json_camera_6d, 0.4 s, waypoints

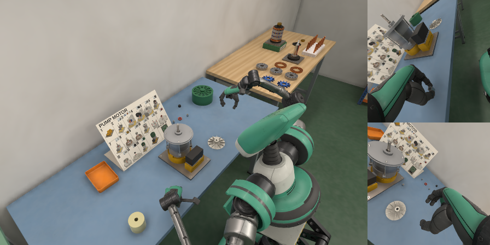R 251 -96 1291, 3 75 66, -86 -32 40, 47, tips 15 16 124, 24 78 126, 6 78 125, -10 40 66, -21 39 59. L -25 378 1096, 4 75 66, -6 66 -75, 1, tips 15 -34 124, 17 -57 126, 6 -44 64, -10 -41 57, -22 -41 52. Base. Camera 1056, -3 -75 -66
{"right": {"position": [0.251, -0.096, 1.291], "rotation": [-0.516, 0.581, -0.629, -0.856, -0.324, 0.403], "gripper": 0.047, "thumb": [0.015, 0.016, 0.124], "index": [0.024, 0.078, 0.126], "middle": [0.006, 0.078, 0.125], "ring": [-0.010, 0.040, 0.066], "little": [-0.021, 0.039, 0.059]}, "left": {"position": [-0.025, 0.378, 1.096], "rotation": [0.997, 0.010, -0.072, -0.060, 0.662, -0.747], "gripper": 0.001, "thumb": [0.015, -0.034, 0.124], "index": [0.017, -0.057, 0.126], "middle": [0.006, -0.044, 0.064], "ring": [-0.010, -0.041, 0.057], "little": [-0.022, -0.041, 0.052]}, "base": [0.000, 0.000, 0.000]}

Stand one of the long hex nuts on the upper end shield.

{"right": {"position": [0.251, -0.096, 1.291], "rotation": [-0.510, 0.587, -0.629, -0.859, -0.317, 0.401], "gripper": 0.048, "thumb": [0.015, 0.016, 0.124], "index": [0.024, 0.078, 0.125], "middle": [0.006, 0.078, 0.125], "ring": [-0.010, 0.040, 0.065], "little": [-0.021, 0.039, 0.059]}, "left": {"position": [-0.027, 0.289, 1.100], "rotation": [0.998, 0.015, -0.067, -0.060, 0.660, -0.749], "gripper": 0.000, "thumb": [0.017, -0.046, 0.120], "index": [0.018, -0.046, 0.122], "middle": [0.006, -0.045, 0.062], "ring": [-0.011, -0.042, 0.056], "little": [-0.021, -0.041, 0.051]}, "base": [-0.001, 0.000, -0.001]}
